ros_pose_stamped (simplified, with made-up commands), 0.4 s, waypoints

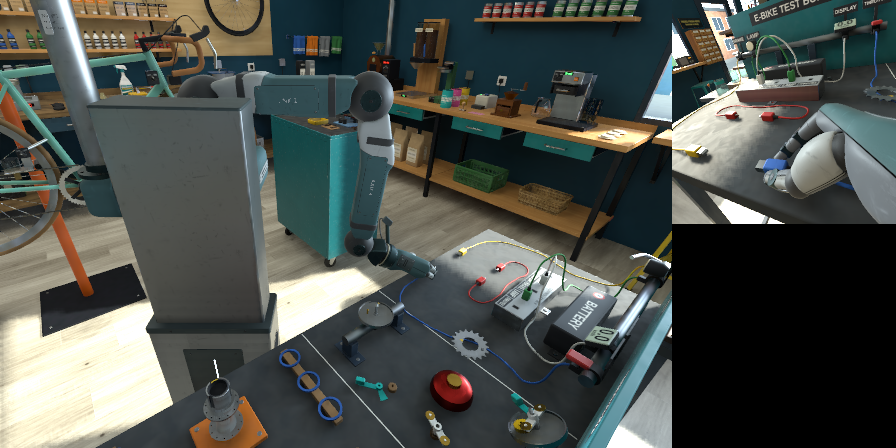R 79 -547 18, 53 -61 -59, -75 -66 1, 4, tips 16 32 125, 16 58 126, 7 44 67. Base. Camera -691 -252 597, 87 -3 -49, -2 -100 2
pose: {position: {x: 0.0786, y: -0.5473, z: 0.0178}, orientation: {x: 0.812, y: -0.365, z: 0.412, w: 0.192}}
gripper: {position: 0.0039}
thumb: {thumb_x: 0.0155, thumb_y: 0.0321, thumb_z: 0.1246}
index: {index_x: 0.0158, index_y: 0.0581, index_z: 0.1256}
middle: {middle_x: 0.0066, middle_y: 0.0439, middle_z: 0.0670}
base: {forward: 0.0000, left: 0.0000, turn_left: 0.000}

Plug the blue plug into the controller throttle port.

pose: {position: {x: 0.0727, y: -0.5585, z: 0.0706}, orientation: {x: 0.868, y: -0.306, z: 0.334, w: 0.204}}
gripper: {position: 0.0000}
thumb: {thumb_x: 0.0159, thumb_y: 0.0435, thumb_z: 0.1212}
index: {index_x: 0.0177, index_y: 0.0469, index_z: 0.1214}
middle: {middle_x: 0.0066, middle_y: 0.0439, middle_z: 0.0640}
